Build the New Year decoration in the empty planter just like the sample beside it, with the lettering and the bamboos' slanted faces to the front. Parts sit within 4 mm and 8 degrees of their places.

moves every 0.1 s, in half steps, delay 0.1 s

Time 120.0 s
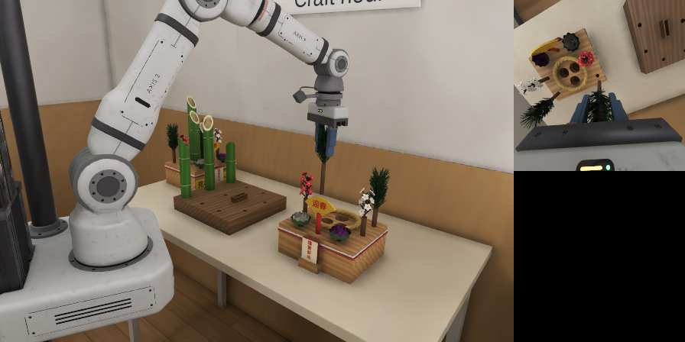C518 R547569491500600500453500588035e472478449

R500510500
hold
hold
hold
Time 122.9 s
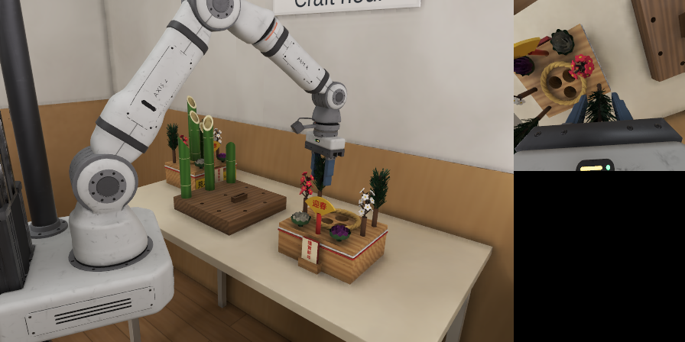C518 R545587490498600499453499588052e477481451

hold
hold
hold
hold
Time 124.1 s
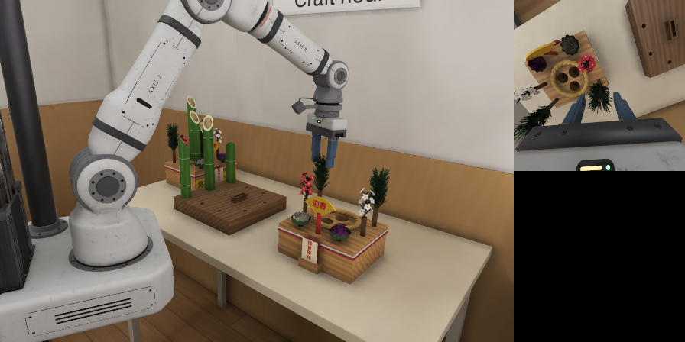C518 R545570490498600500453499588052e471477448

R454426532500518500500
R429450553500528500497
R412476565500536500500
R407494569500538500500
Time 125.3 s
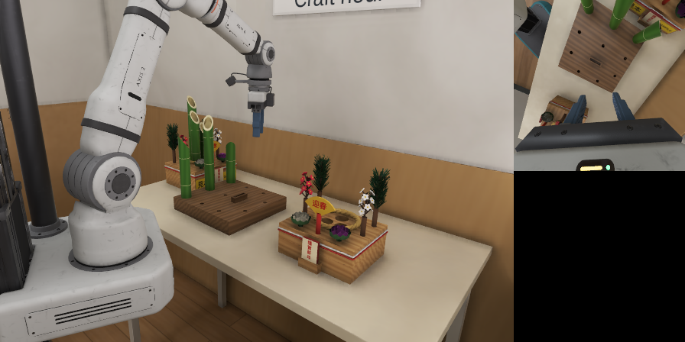C518 R498563532499600500524500597049e450473460

R441514598501538498500
R444516602500538500500
R445516603500538500500
R448520602500538500500
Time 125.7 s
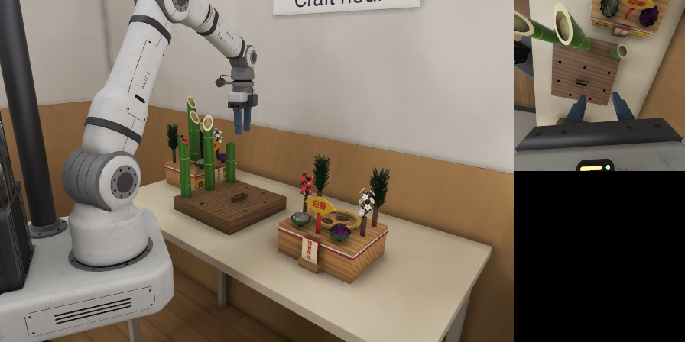C518 R487567552500600500549500587049e449479473

R450524596500536500500
R456530586500532500500
R471536557501522498500
R487536525503510499500
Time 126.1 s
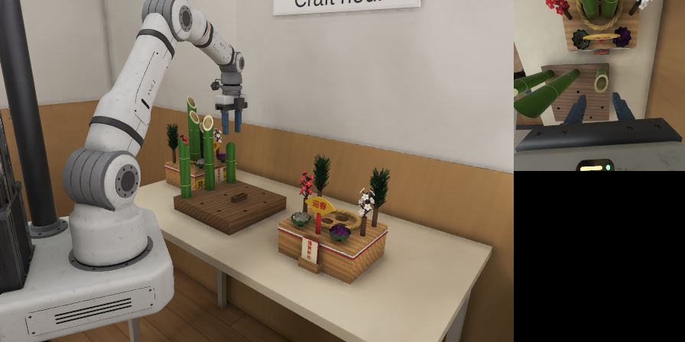C518 R478572569500600499567501574049e448487485

R497524505
hold
R500502500500500500500
hold
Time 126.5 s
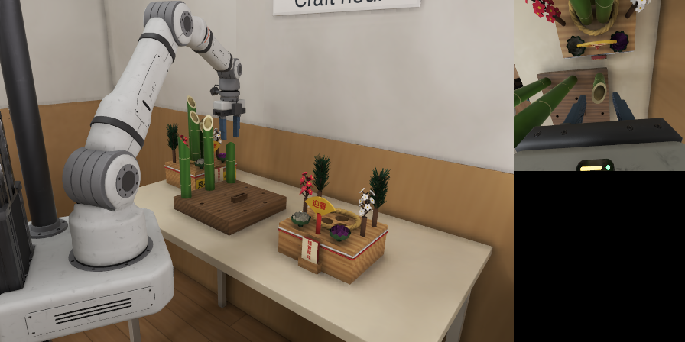C518 R477576570500600500568500574049e448488486

hold
R500514500
R500532500
R500552500
R500564500
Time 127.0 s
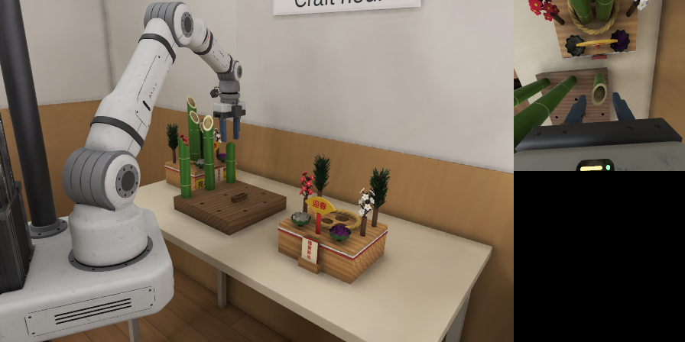C518 R477580570500600500568500574049e449490488

R500568500
R500564500
R500550500
R499536497
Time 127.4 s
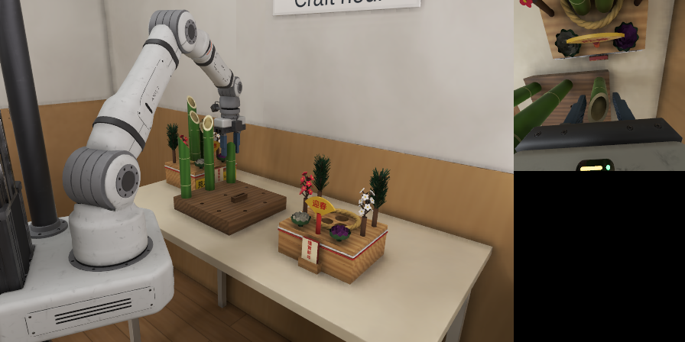C518 R477593570500600500568500574049e450494492

R500518500
R500506500
hold
R500500500500500500460
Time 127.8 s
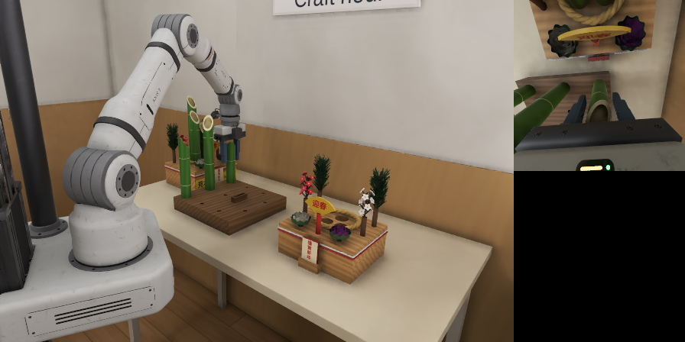C518 R477597570500600500568500574049e450495492

R500498500500500500460
R500500500500500500460
R500498500500500500462
hold
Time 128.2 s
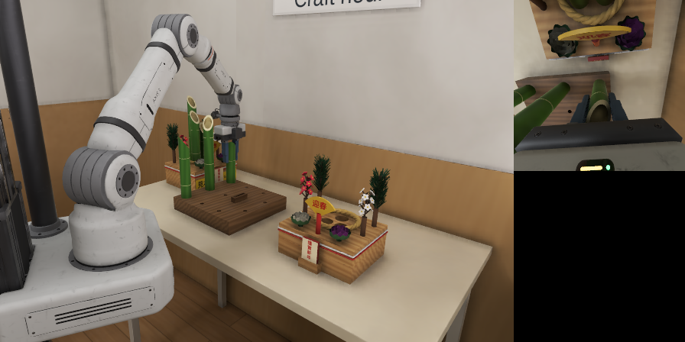C518 R477597570500600500568500574033e450495492

R500500500
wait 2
R500478500
R500454500
R500430500
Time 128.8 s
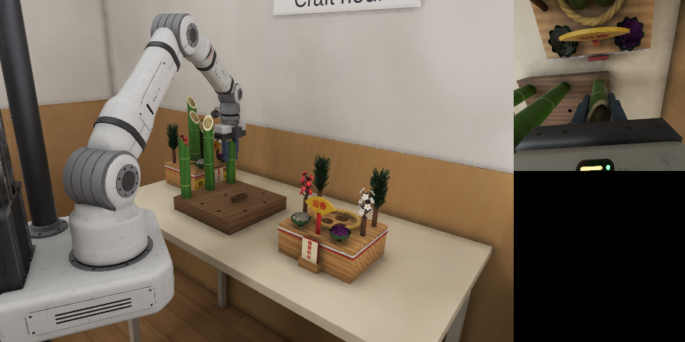C518 R478593570500600500568500574032e450493491

R502420497500498500500
R516410489500492500500
R534402479500482500500
R559412466499470502500
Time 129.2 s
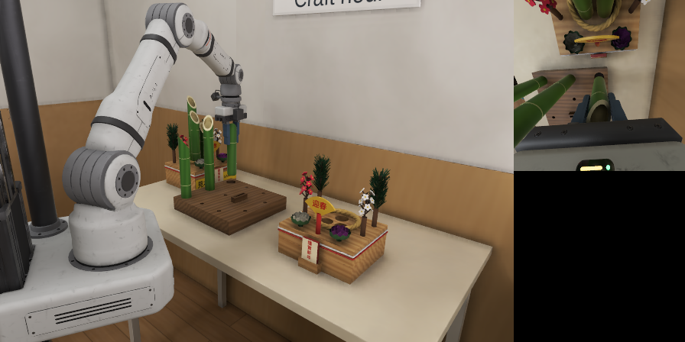C518 R481575568500600500563500578032e449488485

R574428457499460502500
R589450447500454500500
R594462443500450500500
R598476441500448500500
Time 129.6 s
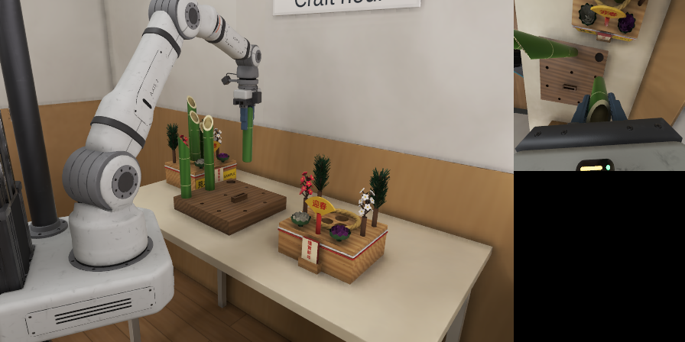C518 R498563558500600500537500593032e455484478

R600486442500448500500
R599492439500446500500
R600496438500446500500
R600500438500446500500
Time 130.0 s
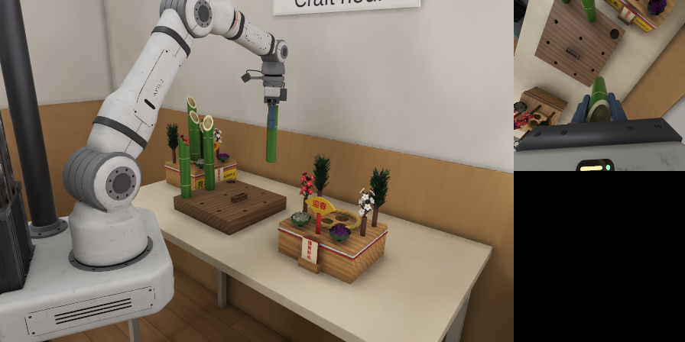C518 R518561545500600500500500600032e463484473

R599502437500446500500
R596502433500444500500
R594500429500444500500
R590502424500442500500
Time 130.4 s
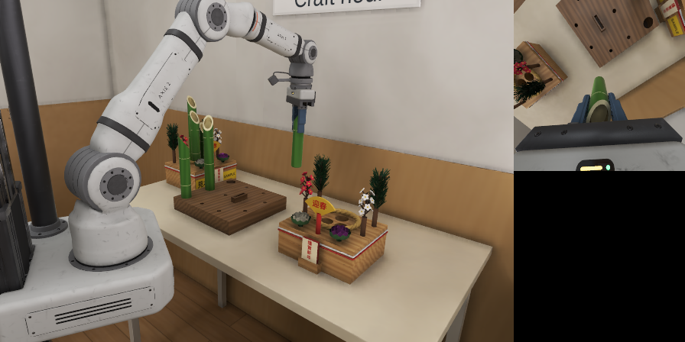C518 R538562532499600500462500593032e473487468

R585502421501442498500
R576502413501442498500
R568500406500442500500
R555502397500442500500
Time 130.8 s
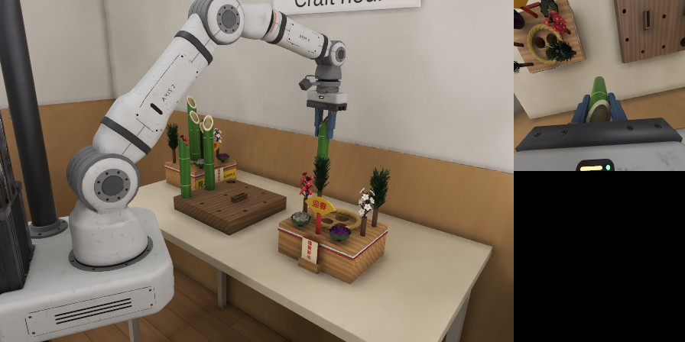C518 R554562514500600500429499570032e480487461

R542502392500444500500
R522500386500448500500
R505500386500452500500
R490502383500454500500
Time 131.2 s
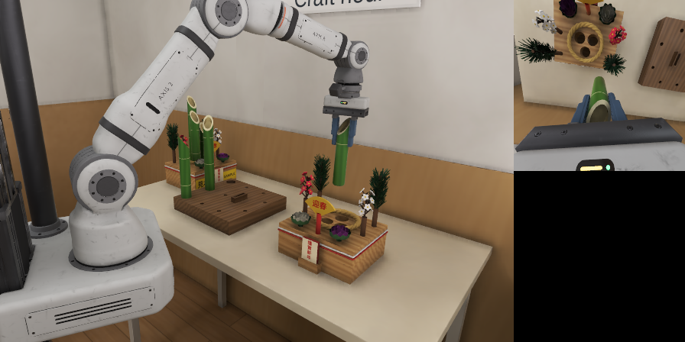C518 R560563492500600500408499540032e480483450

R483502383500456500500
R479506386500458500500
R481512394498462499500
R484522419498472499500
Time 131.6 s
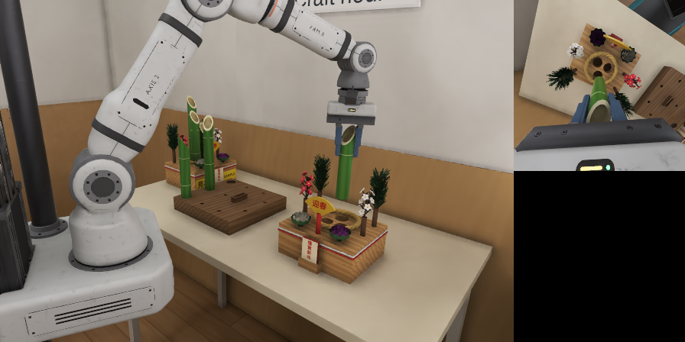C518 R556564469500600501401500511032e473476439

R491530450500482500500
R497530479
R500522493
hold
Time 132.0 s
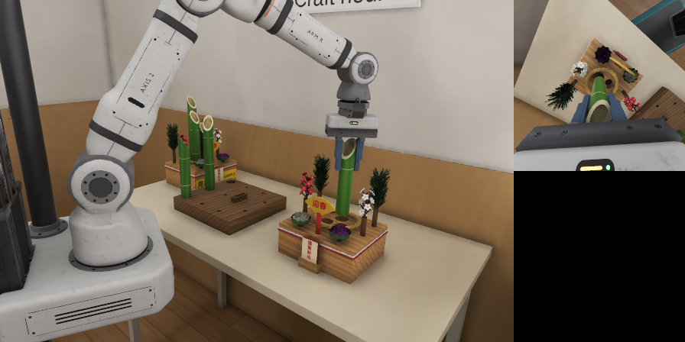C518 R555570462500600500400500503032e473475437

R500502500
hold
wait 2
R498512499
R499524497
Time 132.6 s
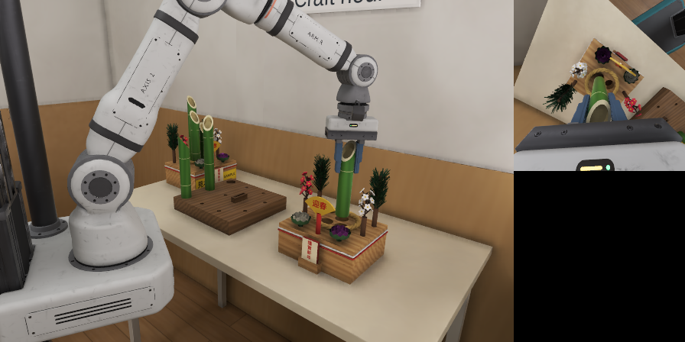C518 R555571462500600500400500504032e474476437

R499530497
R499526497
R498522496
R499520497
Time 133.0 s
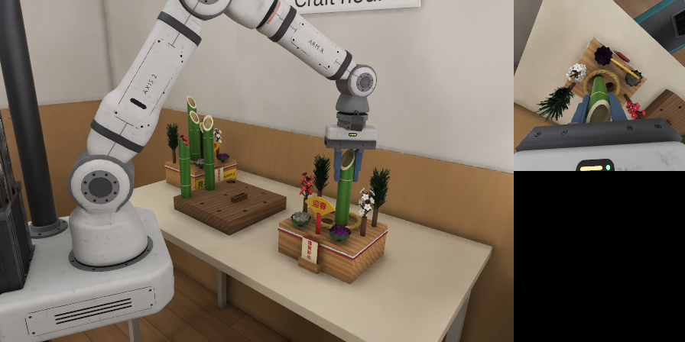C518 R555577462500600500400500504032e475477438

R500520500
R499524502
R500532500
R500540500
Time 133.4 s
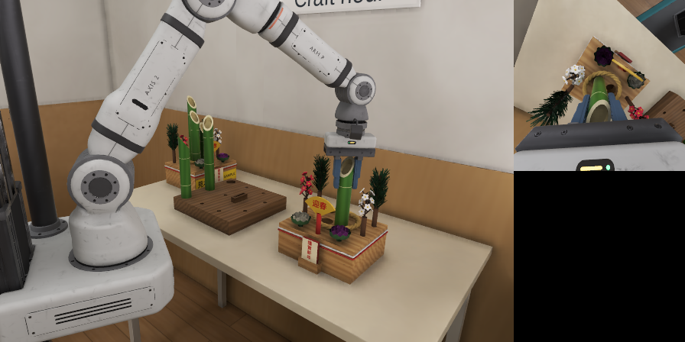C518 R555582462500600500400500504032e477478438

R500536500
R498528499
R498514499
hold
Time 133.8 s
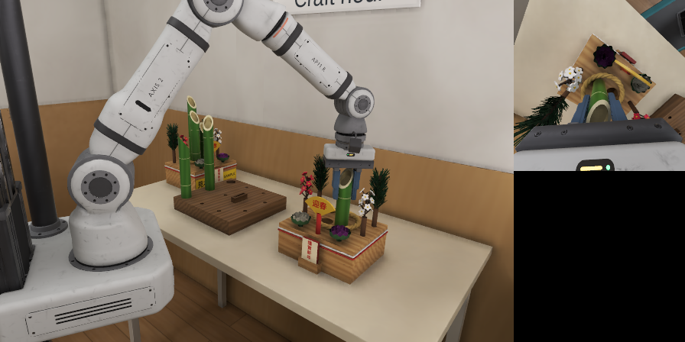C518 R555588461500600501400500503032e480480439

hold
hold
hold
hold
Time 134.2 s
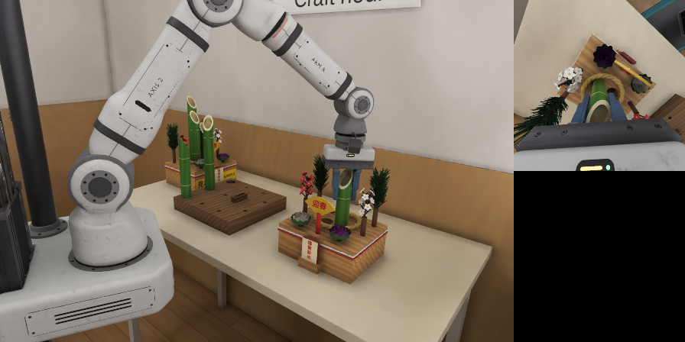C518 R555588461500600501400500504032e480480439

hold
hold
hold
hold
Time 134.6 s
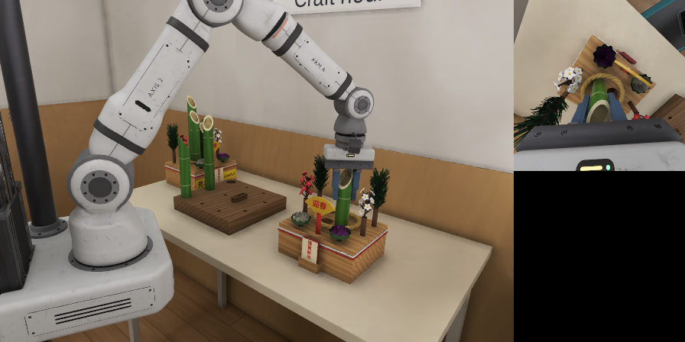C518 R555588461500600500400500504032e480480439

hold
R500504500500500500511
hold
hold
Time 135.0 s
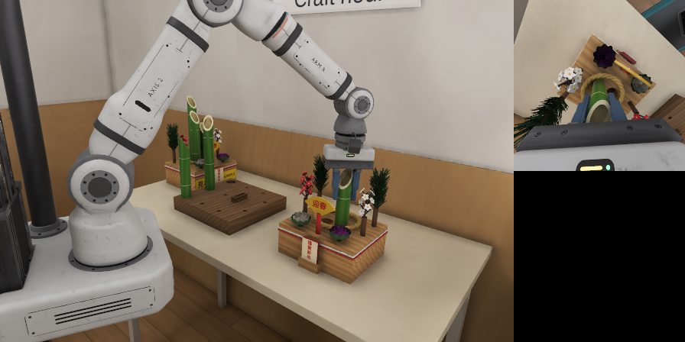C518 R555588461500600501400500504040e480480439

hold
hold
hold
hold
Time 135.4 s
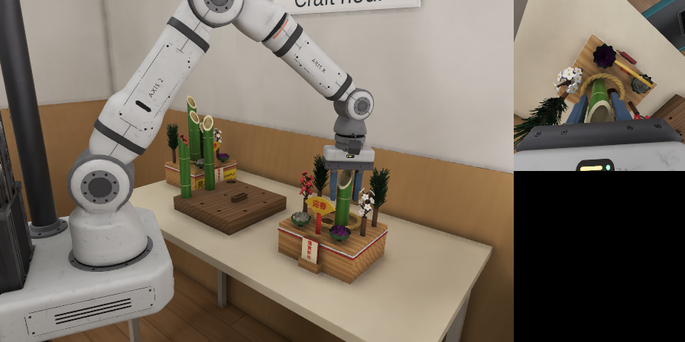C518 R555588461500600500400500504043e480480439

hold
hold
R500476500
R500452500
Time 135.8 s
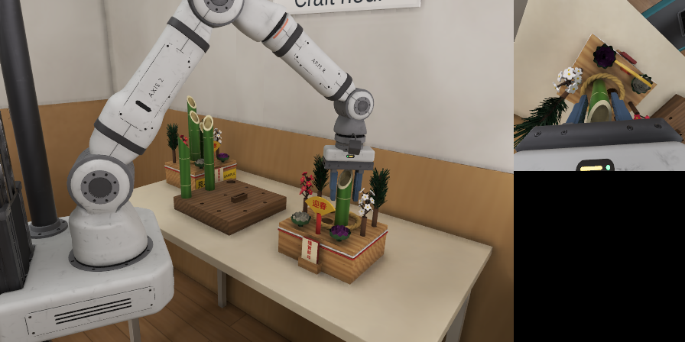C518 R555587461500600500400500504043e479479439

R500424500
R499412502
R493402507500498500500
R481404519499494502500
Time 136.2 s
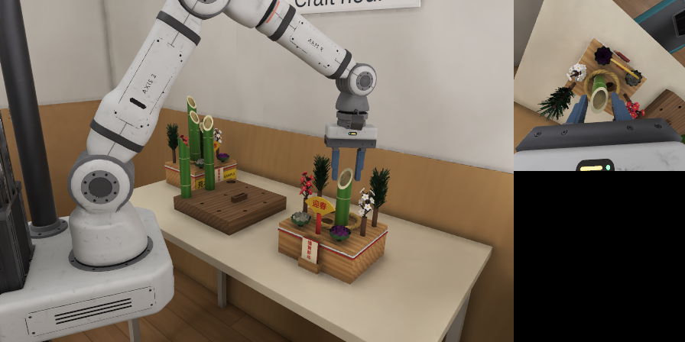C518 R554570462500600501400500503043e473475437

R457420542499488502500
R435442563500484500507
R420464575500480500500
R415476579500478500500
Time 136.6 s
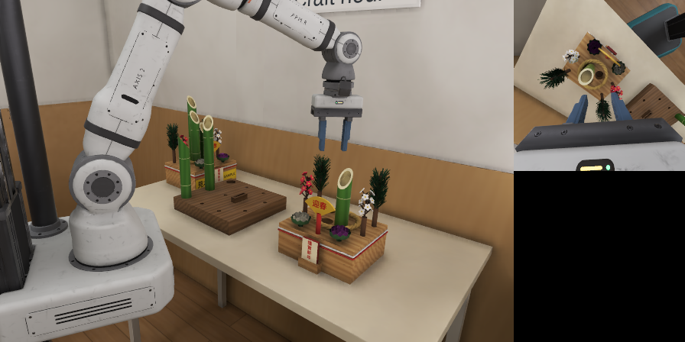C518 R543557473500600500400500493044e462470438

R414486581500478500500
R411492581500478500500
R410494580502478501500
R411496579501478503500
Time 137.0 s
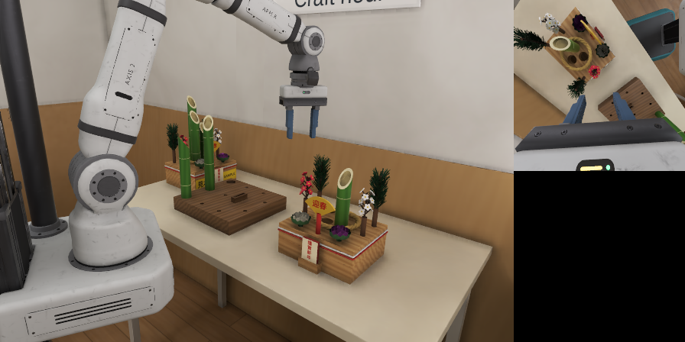C518 R525555489501600500403501477050e452467440

R408498575501478503500
R405496573500478500500
R401496568500478500500
R399496564502478501500
